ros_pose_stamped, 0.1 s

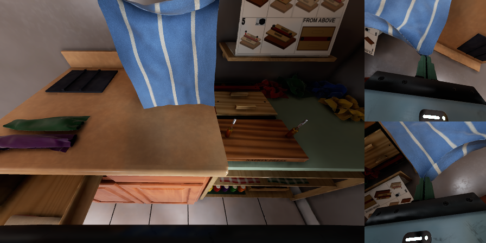R 554 -72 1254, 71 18 -68, 2 96 28, 2. L 560 171 1260, 70 -23 -67, 5 96 -27, 1. Base. Head 0 49. Camera 209 0 1258, 66 0 -75, 0 -100 0
right_pose: {position: {x: 0.5538, y: -0.0723, z: 1.2540}, orientation: {x: 0.064, y: 0.914, z: 0.126, w: 0.381}}
right_gripper: {position: 0.0016}
left_pose: {position: {x: 0.5600, y: 0.1714, z: 1.2603}, orientation: {x: -0.028, y: 0.914, z: -0.135, w: 0.381}}
left_gripper: {position: 0.0014}
base: {forward: 0.0000, left: 0.0000, turn_left: 0.000}
head: {pan: 0.001, tilt: 0.848}

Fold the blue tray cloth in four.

right_pose: {position: {x: 0.5558, y: -0.0774, z: 1.2490}, orientation: {x: 0.064, y: 0.914, z: 0.131, w: 0.378}}
right_gripper: {position: 0.0007}
left_pose: {position: {x: 0.5611, y: 0.1715, z: 1.2603}, orientation: {x: -0.030, y: 0.915, z: -0.139, w: 0.377}}
left_gripper: {position: 0.0000}
head: {pan: 0.003, tilt: 0.848}
